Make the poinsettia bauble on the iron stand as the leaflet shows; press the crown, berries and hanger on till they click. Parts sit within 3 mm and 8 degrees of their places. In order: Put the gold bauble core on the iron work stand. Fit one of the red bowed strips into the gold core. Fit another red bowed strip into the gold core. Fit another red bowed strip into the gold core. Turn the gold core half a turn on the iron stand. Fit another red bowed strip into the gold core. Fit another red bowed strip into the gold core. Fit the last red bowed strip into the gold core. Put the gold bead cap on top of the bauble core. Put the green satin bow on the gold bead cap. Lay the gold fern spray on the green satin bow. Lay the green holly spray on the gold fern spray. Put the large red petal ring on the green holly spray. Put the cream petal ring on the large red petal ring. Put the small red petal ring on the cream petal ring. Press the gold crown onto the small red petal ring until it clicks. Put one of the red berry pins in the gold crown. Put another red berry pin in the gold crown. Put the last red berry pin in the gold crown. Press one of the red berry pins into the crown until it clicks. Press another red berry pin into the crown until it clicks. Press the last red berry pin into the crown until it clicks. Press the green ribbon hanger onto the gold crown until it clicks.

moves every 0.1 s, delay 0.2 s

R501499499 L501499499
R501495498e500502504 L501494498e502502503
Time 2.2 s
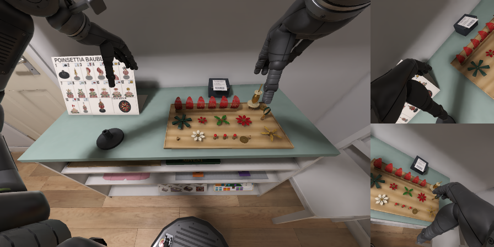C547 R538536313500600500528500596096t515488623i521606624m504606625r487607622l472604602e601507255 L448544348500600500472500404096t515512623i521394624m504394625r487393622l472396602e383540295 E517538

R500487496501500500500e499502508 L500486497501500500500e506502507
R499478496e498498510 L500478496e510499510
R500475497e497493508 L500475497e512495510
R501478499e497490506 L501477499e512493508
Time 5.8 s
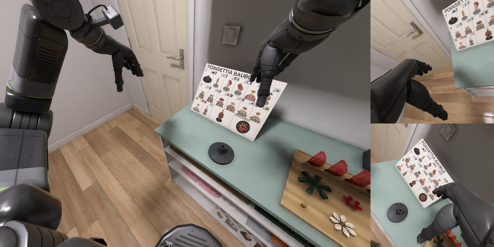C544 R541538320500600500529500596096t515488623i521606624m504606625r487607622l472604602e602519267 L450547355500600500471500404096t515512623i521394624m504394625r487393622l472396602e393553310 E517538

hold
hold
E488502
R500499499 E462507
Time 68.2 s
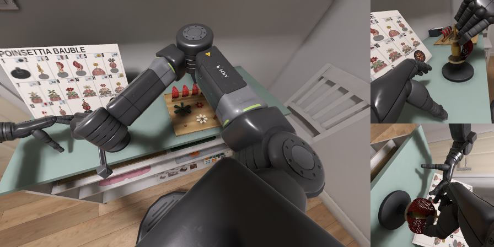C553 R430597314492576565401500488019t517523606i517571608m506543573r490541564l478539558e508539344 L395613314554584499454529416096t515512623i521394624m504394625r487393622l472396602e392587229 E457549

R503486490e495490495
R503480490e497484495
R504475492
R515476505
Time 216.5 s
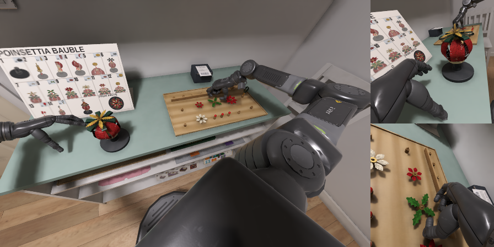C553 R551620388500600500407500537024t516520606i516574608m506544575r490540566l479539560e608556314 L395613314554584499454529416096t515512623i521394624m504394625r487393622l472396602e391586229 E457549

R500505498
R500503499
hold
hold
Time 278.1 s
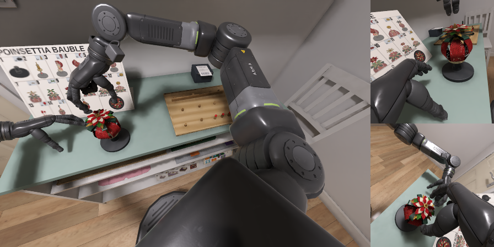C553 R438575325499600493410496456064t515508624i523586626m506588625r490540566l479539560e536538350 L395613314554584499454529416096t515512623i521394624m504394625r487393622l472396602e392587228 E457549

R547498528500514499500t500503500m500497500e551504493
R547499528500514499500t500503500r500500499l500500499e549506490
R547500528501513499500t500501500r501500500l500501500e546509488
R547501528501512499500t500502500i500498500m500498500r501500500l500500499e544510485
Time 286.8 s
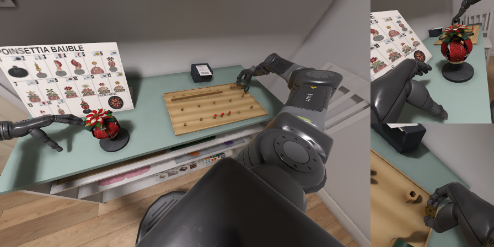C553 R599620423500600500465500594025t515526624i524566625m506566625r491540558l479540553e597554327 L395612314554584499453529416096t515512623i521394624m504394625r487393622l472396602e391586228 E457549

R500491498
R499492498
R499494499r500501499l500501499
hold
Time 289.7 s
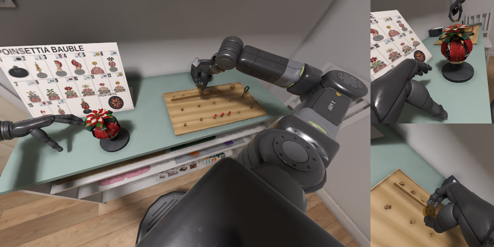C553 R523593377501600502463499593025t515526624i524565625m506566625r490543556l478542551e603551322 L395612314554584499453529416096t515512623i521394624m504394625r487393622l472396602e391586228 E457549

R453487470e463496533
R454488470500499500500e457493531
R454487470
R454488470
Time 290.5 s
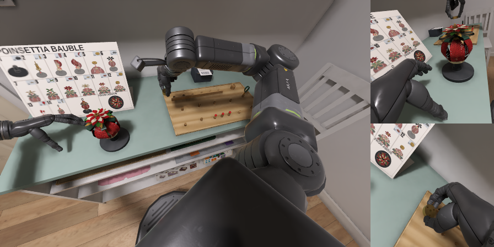C553 R483582352501600502461499592024t516526624i524566625m505566625r490543556l478542551e568547346 L395612314553584499453529416096t515512623i521394624m504394625r487393622l472396602e391586228 E457549

R453490470500499500500
R453491469e440484499
R453492470e444475493
R453492470e446469487
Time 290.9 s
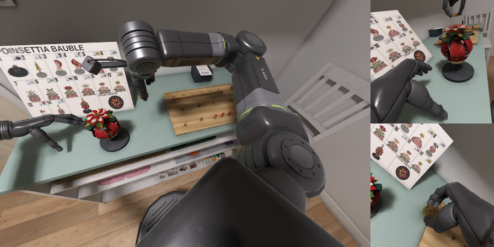C553 R463578340501600502460499592024t515526624i524566625m505566625r490543556l478542551e543542350 L395612314554584499453529416096t515512623i521394624m504394625r487393622l472396602e391586228 E457549

R455495470501499501500e447479484
R456497471e448488482
R461500475
R469502480
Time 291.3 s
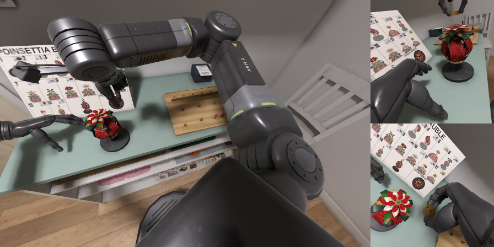C553 R446576329502600502460499592024t515526624i524566625m505566625r490543556l478542551e520532346 L395613314554584499454529416096t515512623i521394624m504394625r487393622l472396602e391587228 E457549

R482506487
R494509494500499500500t500520495
R500506499
hold
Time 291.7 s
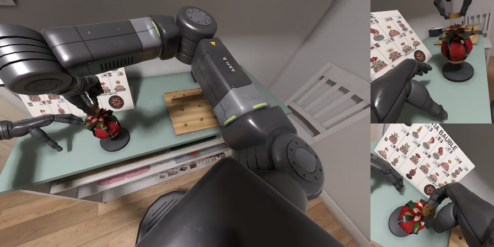C553 R431577319501600503459498591024t515526624i524566625m505566625r490543556l478542551e505531340 L396612314554584499454529416096t515512623i521394624m504394625r487393622l472396602e392586228 E457549

hold
hold
hold
hold
R503500501
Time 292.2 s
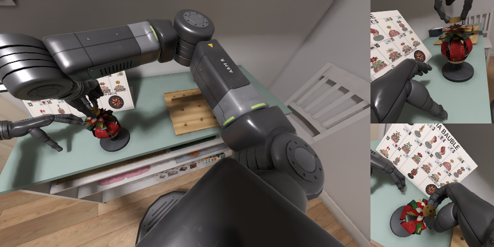C553 R430579319501600503459498591025t514526624i524565625m505566625r490543556l478542551e505532340 L396612314554584499454529416096t515512623i521394624m504394625r487393622l472396602e391586228 E457549

hold
hold
hold
R501498500500502499500
R500498500500503498500
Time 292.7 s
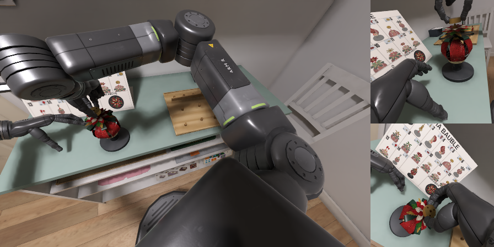C553 R430579319501600503458498591025t514526624i524565625m505566625r490543556l478542551e505533341 L396612314554584499454529416096t515512623i521394624m504394625r487393622l472396602e391586228 E457549

hold
R501500499
R502502499
R502503500
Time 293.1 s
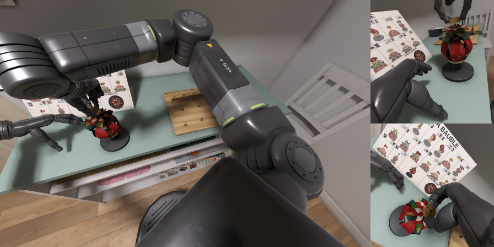C553 R430579320503600503461499592025t514526624i524565625m505566625r490543556l478542551e504532340 L396612314554584499454529416096t515512623i521394624m504394625r487393622l472396602e392586228 E457549

R501504500t502521494i499491498
R501504500
R501502499
hold
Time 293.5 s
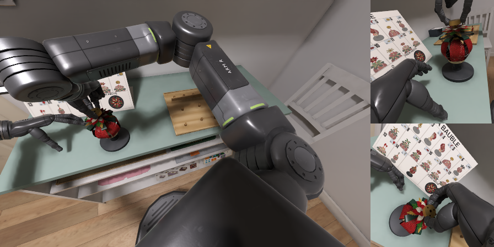C553 R430581320503600503461499592024t514526624i524565625m505566625r490543556l478542551e504533340 L396612314554584499454529416096t515512623i521394624m504394625r487393622l472396602e391586228 E457549

hold
R501502500
R501503500
R501504499
R501505499
R501506499
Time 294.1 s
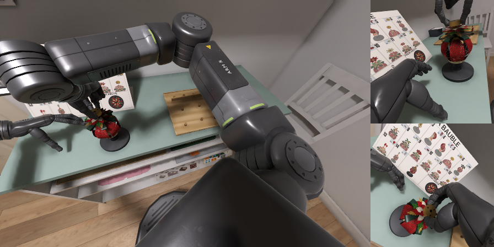C553 R430581320503600503461498592024t514526624i524565625m505566625r490543556l478542551e504534340 L396612314554584499454529416096t515512623i521394624m504394625r487393622l472396602e391586228 E457549

hold
R502506499
R502507500
hold
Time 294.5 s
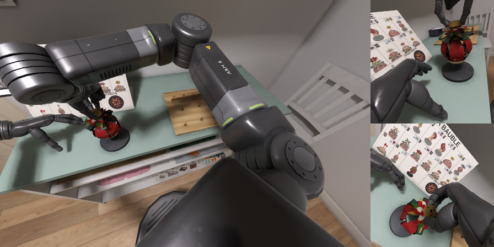C553 R430582320503600503461498592024t514526624i524565625m505566625r490543556l478542551e504534341 L395612314554584499454529416096t515512623i521394624m504394625r487393622l472396602e391586228 E457549

Rt504521493
R501504499
R501501499
R502498499
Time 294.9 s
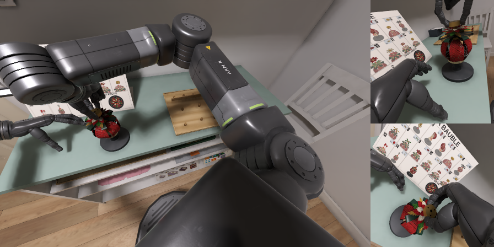C553 R430582320502600503461498592024t514526624i524565625m505565625r490543556l478542551e504534341 L395612314554584499454529416096t515512623i521394624m504394625r487393622l472396602e391586229 E457549

R502496499
hold
Rt501520494i498490497
hold
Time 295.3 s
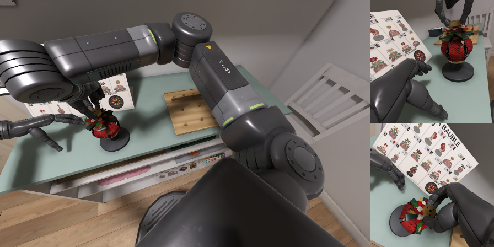C553 R430581319503600503461499592024t516526624i524566625m505566625r490543556l478542551e504534340 L396612314554584499454529416096t515512623i521394624m504394625r487393622l472396602e392586228 E457549

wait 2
R501499500500499500500
R501499500500498500500
R501499500500496500500
R501499500500495500500
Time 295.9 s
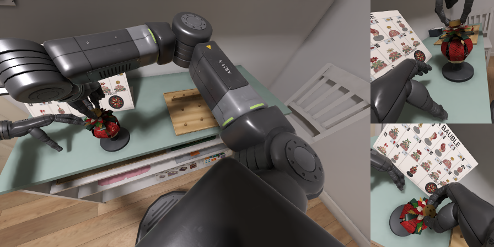C553 R430581319503600503460499592024t515526624i524565625m505566625r490543556l478542551e504534340 L396612314554584499454529416096t515512623i521394624m504394625r487393622l472396602e391586228 E457549

R501499500500495500500
R501499499500497500500e503498501
Re502496500
hold
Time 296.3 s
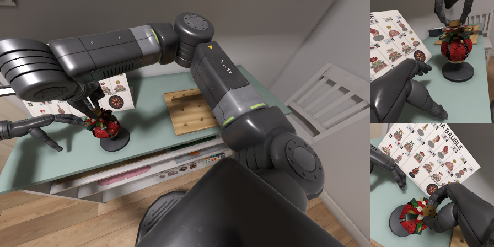C553 R430581320503600503455499589024t515526624i524565625m505566625r490543556l478542551e505534341 L396612314554584499454529416096t515512623i521394624m504394625r487393622l472396602e391586228 E457549

hold
R501499500
hold
Rt500512497i499494498m500494498 L501497499
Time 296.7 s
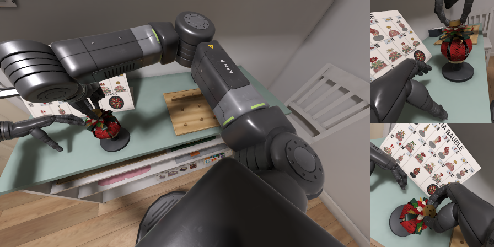C553 R430581320503600503454499589024t515526624i524565625m505566625r490543556l478542551e505533341 L395612314554584499454529416096t515512623i521394624m504394625r487393622l472396602e391586228 E457549

Rt500502500i500499500m500499500 L501491499501500498500
Rt500499500i500501500m500501500 L501485499502500496500
R502497498t500499500i500502500m500501500 L501478499504500494500
R502493498t500499500i500502500m500502500 L501473499505500494500
R502489498t500498500i500503500m500502500 L500471499505500493500
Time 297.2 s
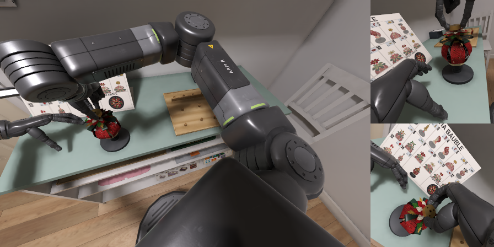C553 R430581320503600503454499589027t515524624i524566625m505567626r490543556l478542551e506533341 L396610314556583500454531417096t515512623i521394624m504394625r487393622l472396602e391586228 E457549

R501487499t500493500i500507500m500508500r500498502l500499502 L501473499504500493500
R501489500t500493500i500509500m500509500r500499504l500499503 L501479500504500494500
R501491500m501507500r500498507l501498506 L501486500503500496500
Rl500499504 L501492500
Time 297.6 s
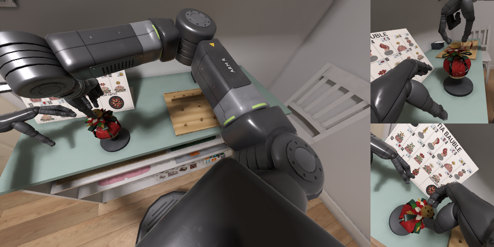C553 R430579319503600503454499589031t515523624i524569625m505569626r490543556l478542551e506532341 L395600314563578505457540419096t515512623i521394624m504394625r487393622l472396602e391585228 E457549

Rt500499500r500500504
Rr500500502l500500502
Rr500500502
hold
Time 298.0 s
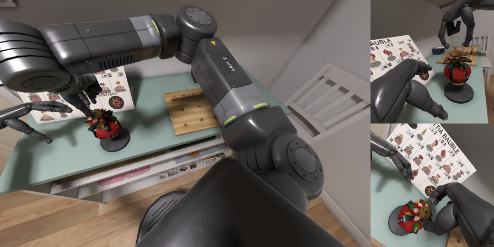C553 R430576319503600503454499589046t515516624i524577625m506577626r490541563l478540556e506531340 L396595314567574508460545420096t515512623i521394624m504394625r487393622l472396602e391585228 E457549

Rr500499501l501500501
Rr500499501 L502499500
Rl500500501 L503499500
Rr500500501l500499501
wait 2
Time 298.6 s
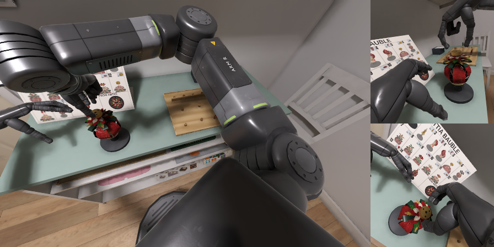C553 R430576319503600503454499589046t515516624i524577625m506577626r490540566l479540559e506531340 L396595314566574508460545420096t515512623i521394624m504394625r487393622l472396602e391585228 E457549

Rt500499500i500501500
Rt500495501i498507501m499492496
Rt500485501i496517501m499477483
Rt500477500i494520500m499469464
Rt500478498i494517498m500476460
Ri495512497m501491469
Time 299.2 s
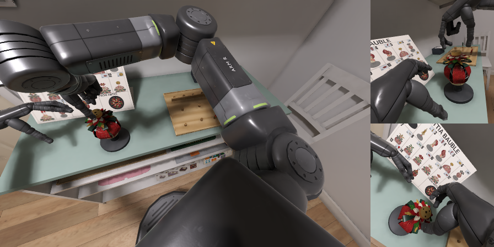C553 R430576319503600503454499589054t515506625i521590627m505560614r490540566l479539559e506531340 L396595314566574508460545420096t515512623i521394624m504394625r487393622l472396602e391585228 E457549

Rm501497487
Rm501499494
Rm500500497
hold
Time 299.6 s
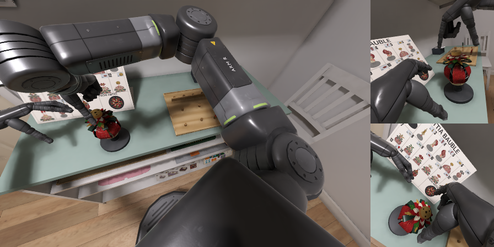C553 R430576319503600503454499589070t515489623i515605624m506544577r490540566l479539559e506531340 L396595314566574508460545420096t515512623i521394624m504394625r487393622l472396602e391585228 E457549

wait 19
R502499500500499500500i500497501
R503498503500498500500t500505501i500488502
R506497507501496499500t500511501i500483501
R514496514501492498500t500512501i500486501
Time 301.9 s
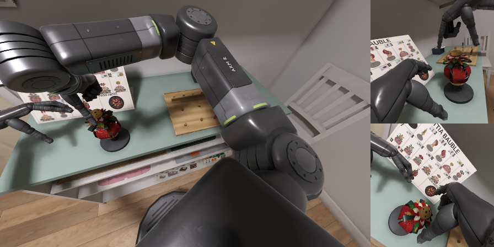C553 R431576319503600503454499589071t515488623i515605624m506544574r490540566l479539559e506531341 L396595314566574508460545420096t515512623i521394624m504394625r487393622l472396602e391585228 E457549

R522496520502489497500t500512500i500489500
R534499523502485496500t500512500i500488500
R543502524503483496500t500512500i500489500e556505516
R549506522504483496500t500512500i500489500
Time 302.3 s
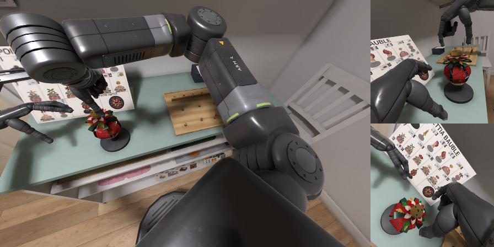C553 R434575324505600505446499584051t515500624i515588626m506544574r490540566l479539559e514531344 L396595314567574508460545420096t515512623i521394624m504394625r487393622l472396602e391585228 E457549

R551509519504483496500t500511500i500488500
R551512516504484496500t500510500i500494500
R551512515504484496500t500509500i500494500
R552513513504484497500t500499500
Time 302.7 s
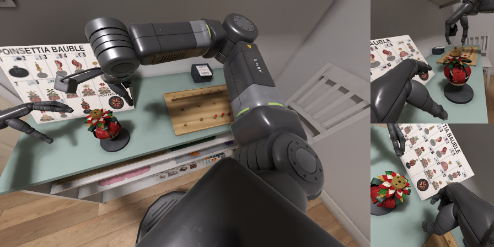C553 R454578334509599512426499567027t515516624i515572626m506544574r490540566l479539559e538535349 L396595314566574508460545420096t515512623i521394624m504394625r487393622l472396602e391585228 E457549

R552514512504485497500t501504499i501491498m500500499r500500499l500500499
R553515511504485497500t500502500i499499500m501500500r499500500l501500500
R552515510504485497500t500505500i499501500m500500501r499500500
R552516509504485498500t500501500i499502500m500500501r500500501l500500501
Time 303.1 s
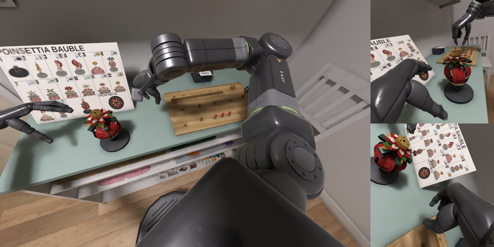C553 R476583340510597521413499549018t515521624i516565625m506544574r490540566l479539559e566543346 L396595314566574508460544420096t515512623i521394624m504394625r487393622l472396602e390585228 E457549

R551517509504485498500t500507498i501493498m500500499r500500499l500500499
R552517508505485498500t500502500i500501500m500500499r501500500l500500501
R551517508505485499500l501500500e554516441
R552517508505485499500m500500501l500500501e545516437
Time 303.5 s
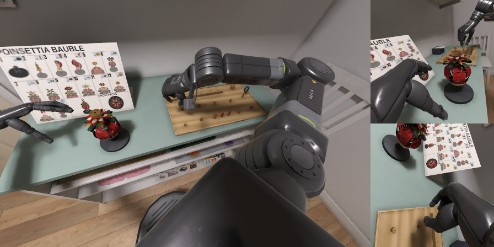C553 R494590344508596527405499531014t515526624i515565625m506544575r490540566l479539560e594551330 L396595314566574508460544420096t515512623i521394624m504394625r487393622l472396602e390585228 E457549

R552518508505484499500
R552518508505484499500
R552519507506483499500e520508445
R551519507506482500500e514512451 L499500499
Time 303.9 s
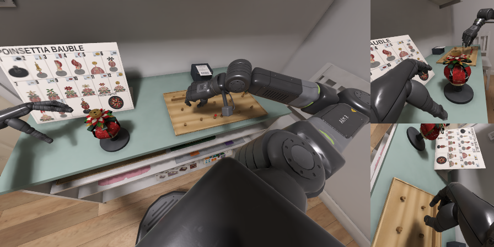C553 R518598349502593536400499507013t515527624i515566625m507544575r491540566l479539560e613556305 L396595315566574508460544420096t515512623i521394624m504394625r487393622l472396602e390585229 E457549

R548520507506482500500e508513462
R540517507505484500500e503513476
R529514506505486500500
R516514503503491500500
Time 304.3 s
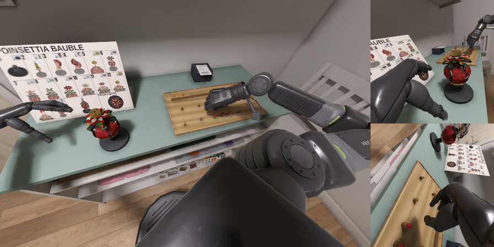C553 R539606352492590542401499483013t515527624i515566625m507544575r491540566l478539560e620560284 L396595315566574508460544420096t515512623i521394624m504394625r487393622l472396602e390585229 E457549

R505511500
R500507499
hold
hold
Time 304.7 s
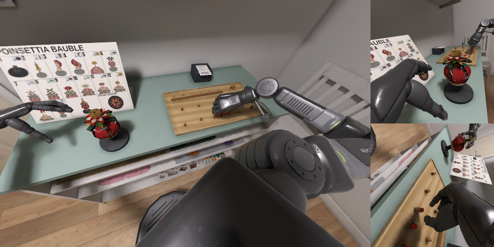C553 R547612354485588545405499470013t515527624i515566625m507544575r491540566l478539560e620564280 L396595314566574508459544420096t515512623i521394624m504394625r487393622l472396602e390585229 E457549

hold
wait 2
R498498499
hold
hold
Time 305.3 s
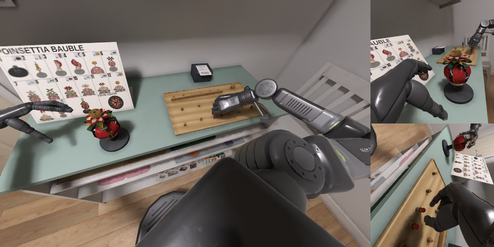C553 R547613354486588545405500470013t515527624i515566625m507544575r491540566l478539560e620564281 L396595314566574508459544420096t515512623i521394624m504394625r487393622l472396602e390585229 E457549

hold
R500503500
R500506500
R499509500
R499509500
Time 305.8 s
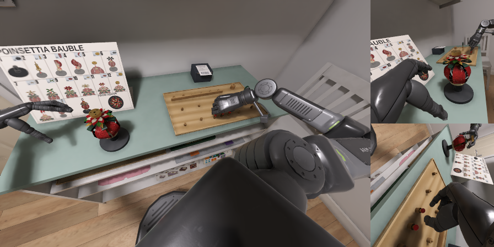C553 R546613354486588545405500470013t515527624i515566625m507544575r491540566l478539560e620564281 L396595314566574508459544420096t515512623i521394624m504394625r487393622l472396602e390585229 E457549

R499508499
R500506499
hold
hold
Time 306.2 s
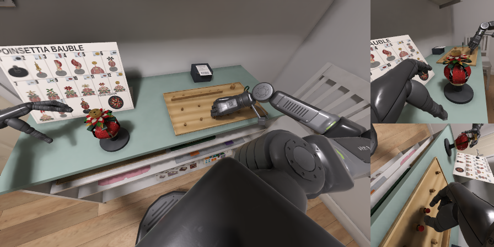C553 R546617354486588545405500470013t515527624i515566625m507544575r491540566l478539560e620564281 L396595314566574508459544420096t515512623i521394624m504394625r487393622l472396602e390585229 E457549

hold
Rt500506500i500496500
hold
Rt500505500i500495500
Rt500504500i501495500
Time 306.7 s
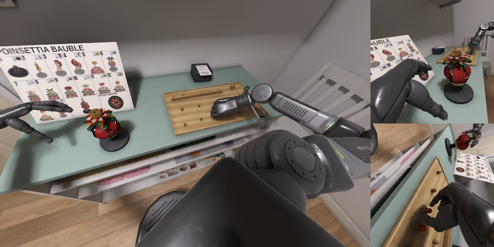C553 R546618354486588545405500470011t515528624i515566625m507544575r491540566l478539560e620564281 L396595314566574508459544420096t515512623i521394624m504394625r487393622l472396602e390585229 E457549

Rt500504500i501495500
Rt500504500i501495500
Rt500502499i500498499m500500499l500500499
Rt500503499i500497499m500500498r499500498l501500498
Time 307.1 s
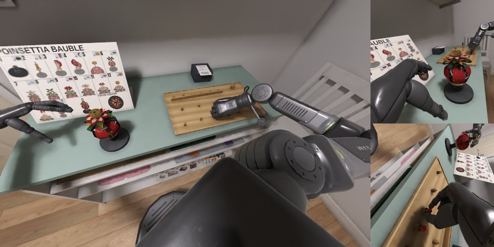C553 R546618354486588545405500470003t515534625i516560626m507544575r491540566l478539560e620564281 L396595314566574508459544420096t515512623i521394624m504394625r487393622l472396602e390585229 E457549

Rt500505499i500495499m500500497r499500497l501500497
R499498499m500500497
R499497499m500500497r500501498l500501498
R500496499
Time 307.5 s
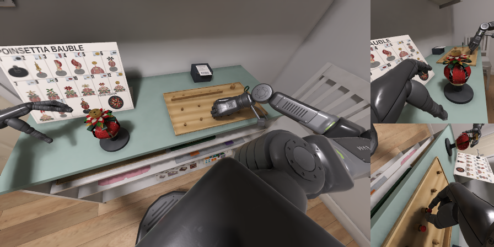C553 R546618354486588545405500470002t515535625i516559626m507544573r490540564l479539558e620564281 L396595314566574508459544420096t515512623i521394624m504394625r487393622l472396602e390585229 E457549

R500495500
R499495500
R499494499
R499493499
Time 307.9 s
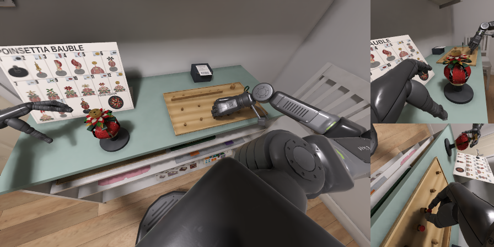C553 R546617354486588545405500470002t515535625i516559626m507544570r490541563l479540556e620564281 L396595315566574508459544420096t515512623i521394624m504394625r487393622l472396602e390585229 E457549

R500492499
R500491499
R499491499
R499492499
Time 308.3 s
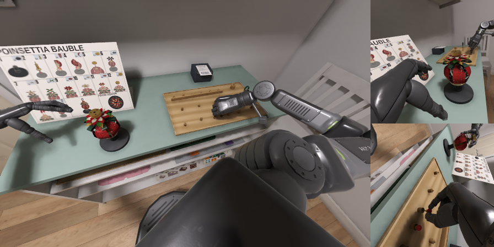C553 R546615354486588545405500470002t515535625i516559626m507544570r490541562l479540556e620564281 L396595314566574508459544420096t515512623i521394624m504394625r487393622l472396602e390585229 E457549

R499494499
hold
hold
hold
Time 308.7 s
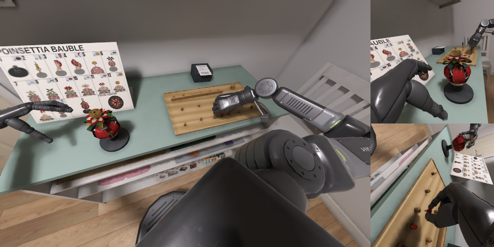C553 R546612354486588545405500470002t515535625i516559626m507544570r490541562l479540556e620563281 L396595314566574508459544420096t515512623i521394624m504394625r487393622l472396602e390585229 E457549

R495496499500501500500
R488493497500502500500
R477488496500504499500e499495511
R467484496501507499500e498493517
R457481496501508499500e495488529
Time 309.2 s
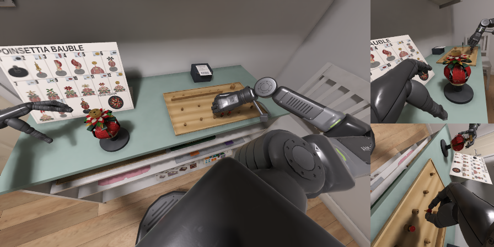C553 R544611354486588545404500472002t515535625i516559626m507544570r490541562l479540556e620562282 L396595314566574508459544420096t515512623i521394624m504394625r487393622l472396602e390585229 E457549

R451480495500508499500e490487540
R447479496500508499500e485489549
R446480496500508500500e478492554
R446479496501508500500e472492557
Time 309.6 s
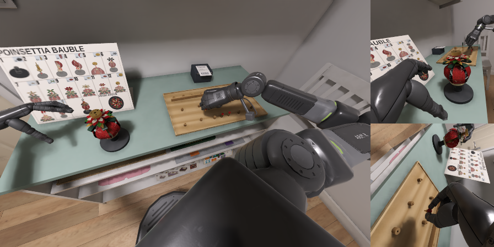C553 R528604353493588546402502481002t515535625i516559626m507544570r490541562l479540556e618558294 L396595315566574508459544420096t515512623i521394624m504394625r487393622l472396602e390585229 E457549

R446480495501508499500
R447480494500507499500
R446480494500507500500
R447480493500508500500
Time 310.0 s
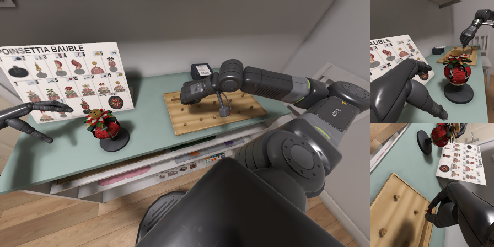C553 R506596351500588547400504492002t515535625i516559626m507544570r490541562l479540556e606554317 L396595315566574508459544420096t515512623i521394624m504394625r487393622l472396602e390585229 E457549

R448480492500508500500
R448481490500507499500e435479538
R448481489501507499500t502505498m500500499r500500499 Le499498499
R447481487501507499500
